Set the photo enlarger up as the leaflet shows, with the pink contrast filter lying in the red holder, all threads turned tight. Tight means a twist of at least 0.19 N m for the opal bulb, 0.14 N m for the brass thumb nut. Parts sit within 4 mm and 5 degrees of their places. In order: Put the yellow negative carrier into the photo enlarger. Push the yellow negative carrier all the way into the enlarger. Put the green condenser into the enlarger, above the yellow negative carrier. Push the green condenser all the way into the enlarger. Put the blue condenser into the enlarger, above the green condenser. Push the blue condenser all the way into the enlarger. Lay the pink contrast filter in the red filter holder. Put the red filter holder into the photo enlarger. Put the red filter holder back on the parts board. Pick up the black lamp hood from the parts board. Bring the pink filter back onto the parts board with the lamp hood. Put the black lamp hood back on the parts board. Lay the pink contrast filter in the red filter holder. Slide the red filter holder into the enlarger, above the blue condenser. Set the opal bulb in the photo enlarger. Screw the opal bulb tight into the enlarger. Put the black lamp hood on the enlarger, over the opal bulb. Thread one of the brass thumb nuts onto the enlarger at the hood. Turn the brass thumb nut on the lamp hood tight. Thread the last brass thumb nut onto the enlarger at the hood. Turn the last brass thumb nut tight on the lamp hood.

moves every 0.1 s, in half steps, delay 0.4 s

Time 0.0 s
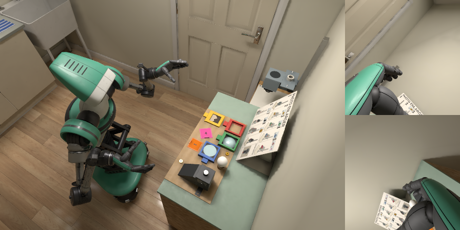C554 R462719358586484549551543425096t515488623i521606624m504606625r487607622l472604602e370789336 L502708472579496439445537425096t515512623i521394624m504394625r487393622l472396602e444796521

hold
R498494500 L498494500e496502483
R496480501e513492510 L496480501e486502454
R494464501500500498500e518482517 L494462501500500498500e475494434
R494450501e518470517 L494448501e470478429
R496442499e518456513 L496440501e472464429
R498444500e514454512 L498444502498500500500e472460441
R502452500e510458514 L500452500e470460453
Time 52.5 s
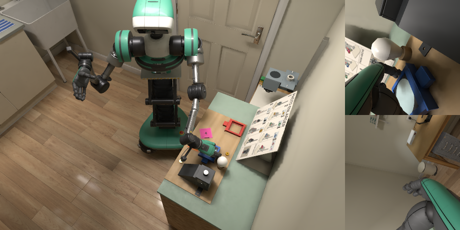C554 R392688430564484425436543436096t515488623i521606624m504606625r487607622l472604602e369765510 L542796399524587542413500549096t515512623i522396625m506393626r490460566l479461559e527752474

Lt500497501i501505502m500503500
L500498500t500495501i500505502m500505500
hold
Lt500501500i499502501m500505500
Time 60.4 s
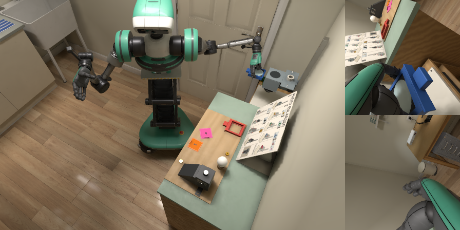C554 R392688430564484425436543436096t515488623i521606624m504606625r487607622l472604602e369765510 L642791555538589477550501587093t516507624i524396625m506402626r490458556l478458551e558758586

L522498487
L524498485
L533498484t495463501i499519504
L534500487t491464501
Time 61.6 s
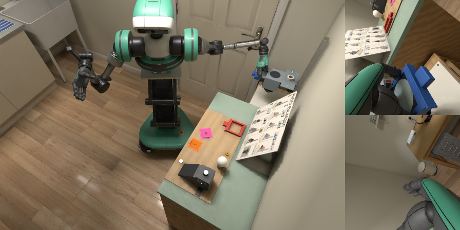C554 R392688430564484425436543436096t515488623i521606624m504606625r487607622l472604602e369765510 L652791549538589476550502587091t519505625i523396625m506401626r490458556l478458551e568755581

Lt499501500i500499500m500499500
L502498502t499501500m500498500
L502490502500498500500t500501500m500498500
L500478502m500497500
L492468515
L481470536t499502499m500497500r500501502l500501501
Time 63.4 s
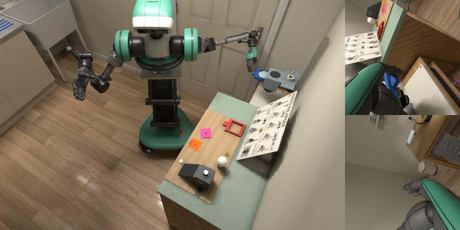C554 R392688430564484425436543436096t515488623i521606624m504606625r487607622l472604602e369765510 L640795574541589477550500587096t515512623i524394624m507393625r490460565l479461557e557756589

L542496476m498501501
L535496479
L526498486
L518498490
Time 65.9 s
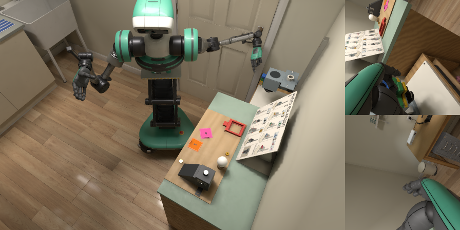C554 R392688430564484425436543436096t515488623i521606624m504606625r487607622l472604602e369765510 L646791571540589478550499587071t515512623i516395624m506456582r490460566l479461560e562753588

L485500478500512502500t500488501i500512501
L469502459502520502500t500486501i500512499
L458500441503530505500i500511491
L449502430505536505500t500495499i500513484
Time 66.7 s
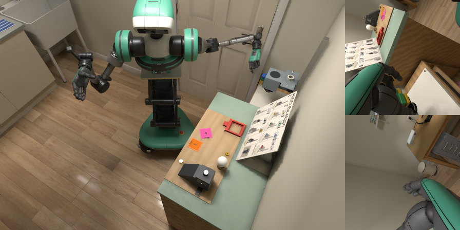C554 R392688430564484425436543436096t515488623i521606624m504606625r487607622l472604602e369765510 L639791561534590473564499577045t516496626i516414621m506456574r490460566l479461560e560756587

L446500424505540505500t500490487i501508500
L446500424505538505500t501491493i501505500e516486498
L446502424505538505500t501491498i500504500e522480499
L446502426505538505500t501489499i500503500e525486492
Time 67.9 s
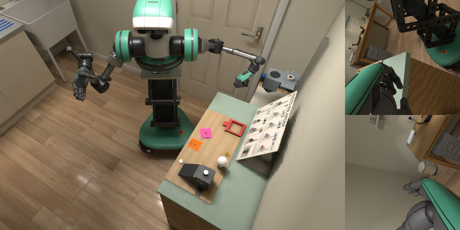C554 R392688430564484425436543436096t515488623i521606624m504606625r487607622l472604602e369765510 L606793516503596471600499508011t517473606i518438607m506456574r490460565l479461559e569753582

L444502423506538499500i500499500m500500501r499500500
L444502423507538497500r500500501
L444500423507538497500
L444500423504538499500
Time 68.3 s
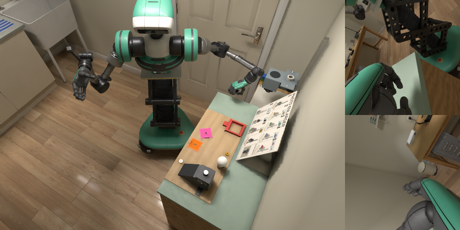C554 R392688430564484425436543436096t515488623i521606624m504606625r487607622l472604602e369765510 L593793499495597477597500478006t517469605i518439607m506456573r490460566l479461559e579752569

L446502424504538499500
L453502435505532497500e537444412
L461500446502526498500e529440421
L464500452502524498500e519448426
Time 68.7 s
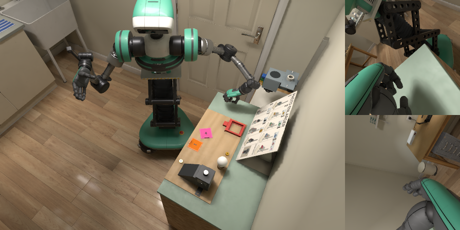C554 R392688430564484425436543436096t515488623i521606624m504606625r487607622l472604602e369765510 L581794483492598484588500452008t517469607i518437608m506456575r490460566l479461560e588747553

L470500455502522498500e505478436
L474500458500520498500e490520444
L471502460500520500500e475554448
L468502457502520498500e468562443
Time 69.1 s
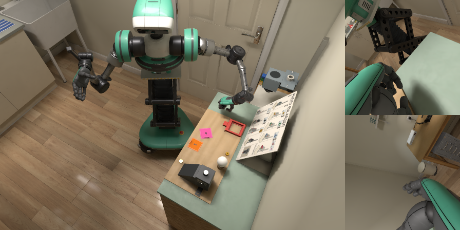C554 R392688430564484425436543436096t515488623i521606624m504606625r487607622l472604602e369765510 L572794471491599490575500433008t517469607i518437608m506456575r490460566l479461560e595736535

L459500446503526496500e458556423
L449502432503534494500e459526403
L443500421503538494500e461490391
L443502421503538492500e461468389
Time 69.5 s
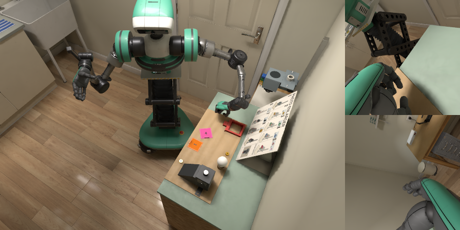C554 R392688430564484425436543436096t515488623i521606624m504606625r487607622l472604602e369765510 L566795462491599493564500423008t517469607i518437608m506456575r490460566l479461560e591743524

L442502423501538492500e453462394
L444502423501538494500e444460399
L446498426499538494500e435460406
L449500432499536494500e431464417
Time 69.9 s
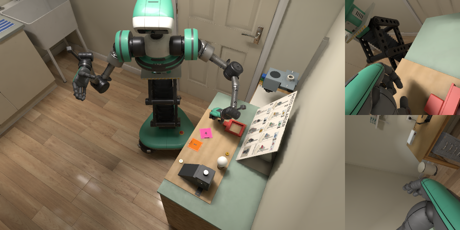C554 R392688430564484425436543436096t515488623i521606624m504606625r487607622l472604602e369765510 L556795449493600498544501410008t517469607i518437608m506456575r490460566l479461560e582744503

L459500448499528494500e440470439
L475500464499518496500e457478460
L488500482e479488481
Le493496493
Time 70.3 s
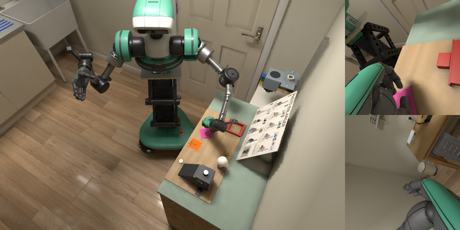C554 R392688430564484425436543436096t515488623i521606624m504606625r487607622l472604602e369765510 L545796433498600500518501402008t517469607i518437608m506456575r490460566l479461560e569736483

L500500502500500500500
hold
hold
L500504498
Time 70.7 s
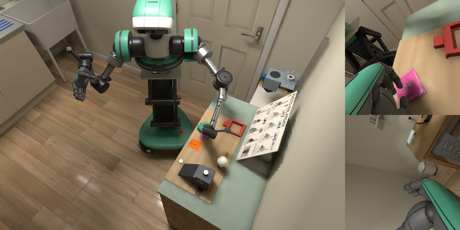C554 R392688430564484425436543436096t515488623i521606624m504606625r487607622l472604602e369765510 L540796427500600500507500400008t517469607i518437608m506456575r490460566l479461560e563733478

L503510494e493496493
L503518492e489492490
L501522490
L501526490
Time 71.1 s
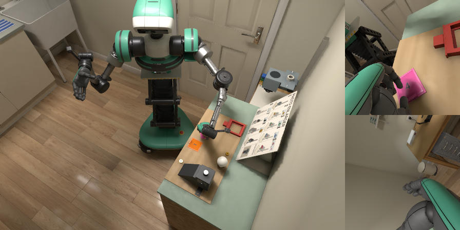C554 R392688430564484425436543436096t515488623i521606624m504606625r487607622l472604602e369765510 L540796427500600500507500400008t517469607i518437608m506456575r490460566l479461560e563733478

L501526492500500498500
L501520496
L500512500
L502506500
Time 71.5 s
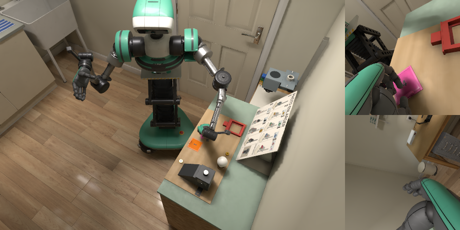C554 R392688430564484425436543436096t515488623i521606624m504606625r487607622l472604602e369765510 L540799425500600500507500400008t517469607i518437608m506456575r490460566l479461560e560733476

L502504500
hold
hold
Lt500495500i500503502
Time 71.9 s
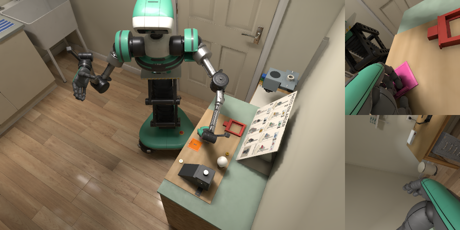C554 R392688430564484425436543436096t515488623i521606624m504606625r487607622l472604602e369765510 L540803424501600500507500400008t517469607i518437607m506456575r490460566l479461560e558734475

Li500504501
hold
Li500504501
Lt500499500i500504501
Lt500499500i500504501
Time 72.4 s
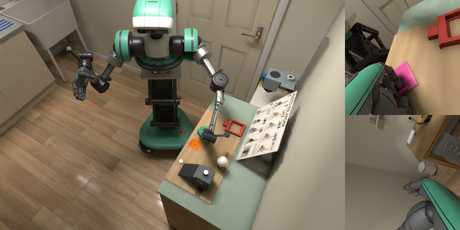C554 R392688430564484425436543436096t515488623i521606624m504606625r487607622l472604602e369765510 L540803424501600501507501400005t517467607i518438607m506456575r490460566l479461560e558734475

Lt500498500i500504501
Lt500497500i500499501
hold
Lt500497500
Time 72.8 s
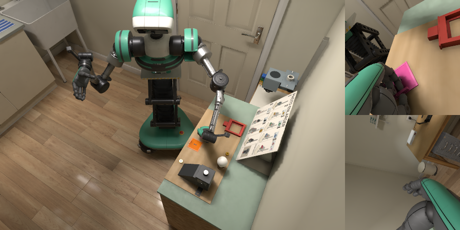C554 R392688431564484425436543436096t515488623i521606624m504606625r487607622l472604602e369765510 L540803424501600501507500400000t517464607i519443607m506456574r490460566l479461560e558734475

Lt500496500
Lt500496500
Lt501500499i500501500m500500499r500500499
Lt501498497i500503499m500500497r500500497l500500498
Lt501497496i501504498l500500497
L502502500m500500497r500500497
L500496500m500500497r500500497l501500497
L500488500t500496498i500503500m500500497r500500497
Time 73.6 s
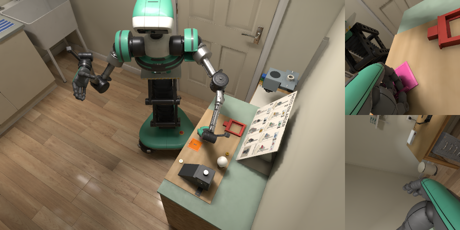C554 R392688430564484425436543436096t515488623i521606624m504606625r487607622l472604602e369765510 L540803424501600500507500400000t518461606i519443607m506456573r490460565l479461559e558735475

L500476500m500500497r500500497l501499498
L500460500i500503499m500500497r500500497l500500498
L500452500
L500458500i501504498m500500497r500499497l500500498e512478502
L500472500e508478499
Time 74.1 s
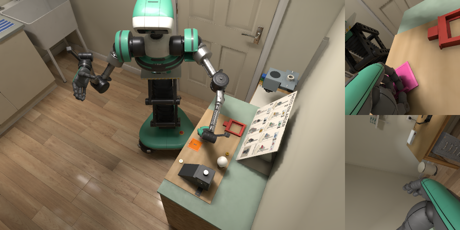C554 R392688430564484425436543436096t515488623i521606624m504606625r487607622l472604602e369765510 L540802424501600500507500400000t517461606i519443607m506456569r490460561l479461555e559734476

L500486500m500500497l500499498
hold
Lm500499498r500499499l500499499
hold
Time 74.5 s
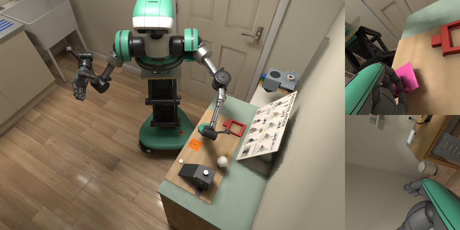C554 R392688430564484425436543436096t515488623i521606624m504606625r487607622l472604602e369765510 L540793424501600500507500400000t517461606i519443607m506456566r490460558l479460553e561730476

L502500500500498500500
L504498503500492500500r499499499l500499499
L506496503500484502500
L509496505500474502500
L511494508500466502500
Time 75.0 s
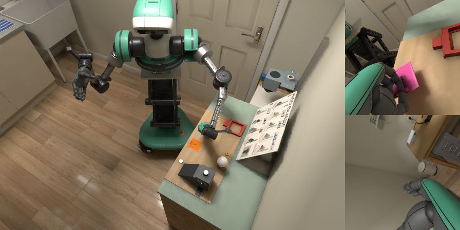C554 R392688430564484425436543436096t515488623i521606624m504606625r487607622l472604602e369765510 L540792424501600500507500400000t517461606i519443607m506455563r490459557l478459552e561729476

L513492508500462500500
L513492508498460500500
L513494508498460502500
L513494508498460502500
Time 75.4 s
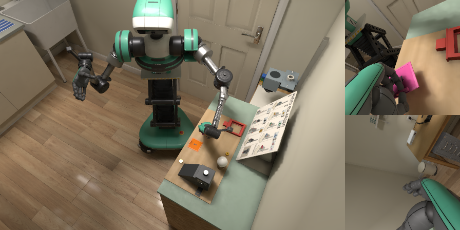C554 R392688430564484425436543436096t515488623i521606624m504606625r487607622l472604602e369765510 L542792425500600500521500402000t517461606i519443607m506455563r490458556l478458551e564730478

L513494506500460502500
L513494508500460502500
L515496508498460500500e534492531
L513494508498460500500
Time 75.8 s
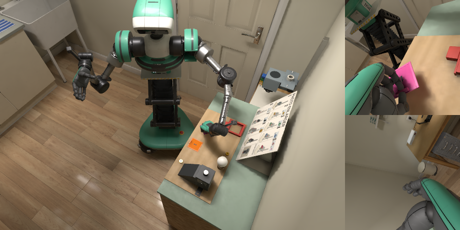C554 R392688430564484425436543436096t515488623i521606624m504606625r487607622l472604602e369765510 L544790426500600499547499412000t517461606i519443607m506455563r490458556l478458551e571730483

L513494508498460502500
L513496508498460502500
L515494508498460500500
L513496508500460500500
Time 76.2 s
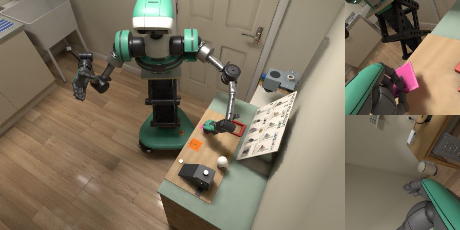C554 R392688430564484425436543436096t515488623i521606624m504606625r487607622l472604602e369765510 L547790428500600498570498429000t517461606i519443607m506455563r490458556l478458551e577729489

L513496508498460502500
L513496508498460502500
L513494508498460500500
L513496508500460500500
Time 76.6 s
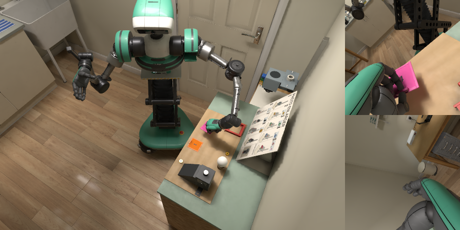C554 R392688430564484425436543436096t515488623i521606624m504606625r487607622l472604602e369765510 L550789429501600497588498452000t517461606i519443607m506455563r490458556l478458551e584728497

L513498508498460500500
L513498506498460500500
L513496508498460500500
L513496508498460500500
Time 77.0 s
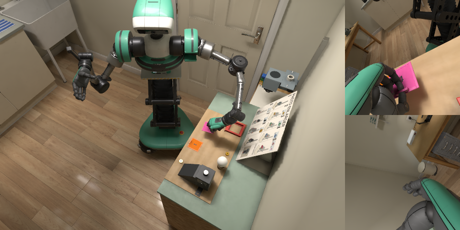C554 R392688430564484425436543436096t515488623i521606624m504606625r487607622l472604602e369765510 L553788431502600496598497479000t517461606i519443607m506455563r490458556l478458551e589727505

L513498508498460500500
L513498508500460500500t501496499i500504497r500499500
L513498506500460500500
L513498506498460498500
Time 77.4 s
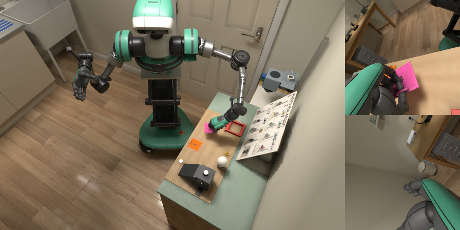C554 R392688430564484425436543436096t515488623i521606624m504606625r487607622l472604602e369765510 L555787432504600496600497507000t517461606i519443607m506455563r490458556l478458551e593724514

L513498508498462498500
L511498508498462500500
L513500508500460500500
L511500506500466500500
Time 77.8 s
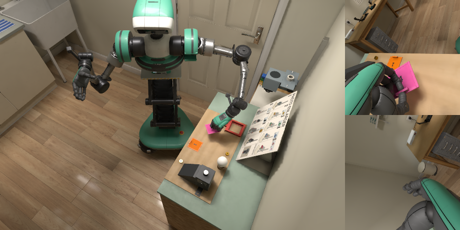C554 R392688430564484425436543436096t515488623i521606624m504606625r487607622l472604602e369765510 L558787433505600497595496532000t517461607i519443607m506455563r490457556l478458551e595722520

hold
hold
L500500500500500498500
hold
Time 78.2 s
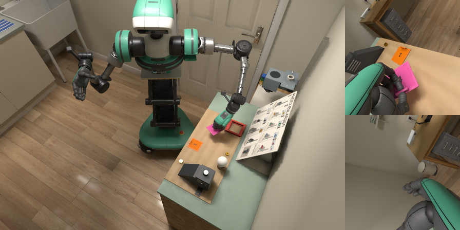C554 R392688430564484425436543436096t515488623i521606624m504606625r487607622l472604602e369765510 L561787435507600498580496560000t517461607i519443607m506455563r490457556l478458551e597718528

hold
hold
L506498503500484500500
L509500505500468500500
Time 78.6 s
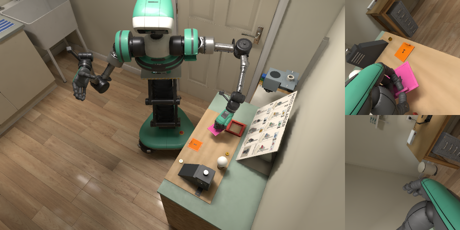C554 R392688430564484425436543436096t515488623i521606624m504606625r487607622l472604602e369765510 L561787435508600498577495563000t517461607i519443607m506455563r490457556l478458551e597718528

L513500508500460500500
L511500508498460498500
L513500508498460498500
L513500508500460498500
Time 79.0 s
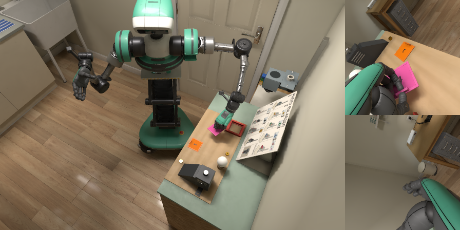C554 R392688430564484425436543436096t515488623i521606624m504606625r487607622l472604602e369765510 L562787435508600499573495569000t517461607i519443607m506455563r490457556l478458551e597717530

L513500506500460498500
L513500506500460498500
L511502506500460500500
L511502508502460500500
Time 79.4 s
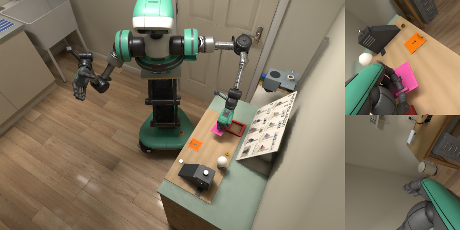C554 R392688430564484425436543436096t515488623i521606624m504606625r487607622l472604602e369765510 L565787437509600500550495586000t517461607i519443607m506455563r490457556l478458551e597714534

L513502508502460498500
L513502506500460498500
L513502506500460498500
L513502506502458498500
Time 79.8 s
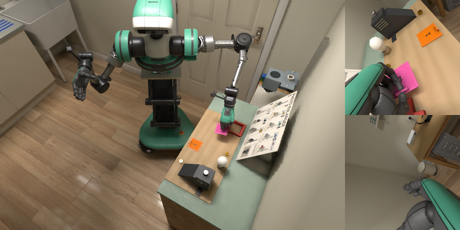C554 R392688430564484425436543436096t515488623i521606624m504606625r487607622l472604602e369765510 L567788438509600503524495597000t517461607i519443607m506455563r490457556l478458551e598713536

L513502506502458498500
L513504506500460500500
L513504506500460500500
L513504508502460498500
